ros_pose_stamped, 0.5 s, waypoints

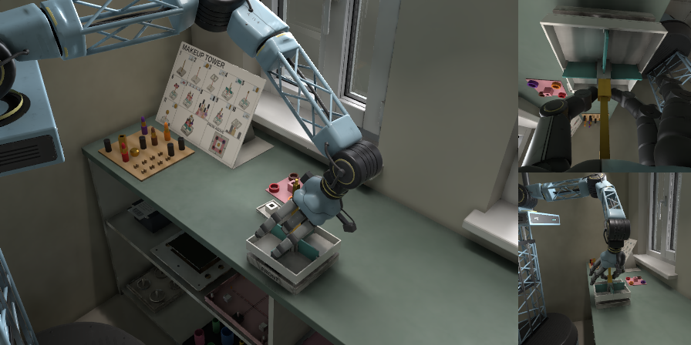R 650 -182 134, -22 45 -86, -92 -38 4, 16, tips 0 -22 175, 30 94 176, 0 18 178, -30 94 176. Base. Camera 165 -1034 1009, 33 73 -59, 91 -41 0
pose: {position: {x: 0.6504, y: -0.1819, z: 0.1339}, orientation: {x: -0.799, y: 0.542, z: 0.228, w: 0.128}}
gripper: {position: 0.0164}
thumb: {thumb_x: 0.0000, thumb_y: -0.0220, thumb_z: 0.1754}
index: {index_x: 0.0303, index_y: 0.0942, index_z: 0.1759}
middle: {middle_x: 0.0000, middle_y: 0.0178, middle_z: 0.1777}
ring: {ring_x: -0.0303, ring_y: 0.0944, ring_z: 0.1759}
base: {forward: 0.0000, left: 0.0000, turn_left: 0.000}

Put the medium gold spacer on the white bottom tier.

pose: {position: {x: 0.6507, y: -0.1820, z: 0.1332}, orientation: {x: -0.798, y: 0.542, z: 0.228, w: 0.128}}
gripper: {position: 0.0186}
thumb: {thumb_x: 0.0000, thumb_y: -0.0229, thumb_z: 0.1753}
index: {index_x: 0.0303, index_y: 0.0943, index_z: 0.1759}
middle: {middle_x: 0.0000, middle_y: 0.0189, middle_z: 0.1777}
ring: {ring_x: -0.0303, ring_y: 0.0950, ring_z: 0.1757}
